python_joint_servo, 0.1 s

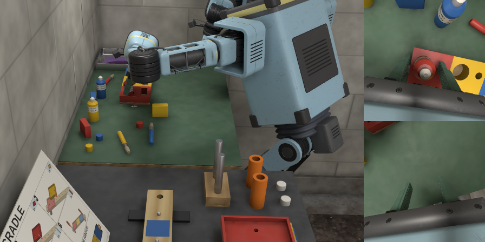R joints 118 -10 -84 111 -101 94 -94, 293 143 141, 21 15 -97, 57 -82 0, 54. L joints 111 76 -92 124 -114 85 -88, 443 408 58, 22 22 -95, 68 -73 -1, 60. Torso joints 410. Base. Camera -846 1510 898, 58 -64 -50, -73 -68 3
right.servo_j([2.065, -0.178, -1.465, 1.941, -1.764, 1.634, -1.643])
right.gripper.move(0.054)
left.servo_j([1.933, 1.334, -1.613, 2.160, -1.982, 1.486, -1.530])
left.gripper.move(0.060)
torso.move(0.410)
base.move(0.000, 0.000, 0.000)

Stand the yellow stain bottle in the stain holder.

left.servo_j([1.937, 1.335, -1.609, 2.161, -1.978, 1.490, -1.531])
